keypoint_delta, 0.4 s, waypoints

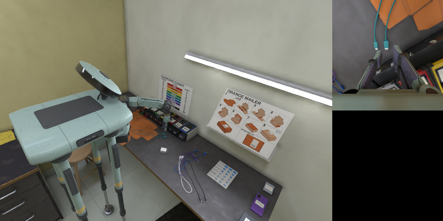R 66 971 1204, 0 100 0, -17 0 98, 28. Base. Camera 1808, 4 55 84, 100 -8 0

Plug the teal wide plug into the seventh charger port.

R506502494500500500500500500 B500500500
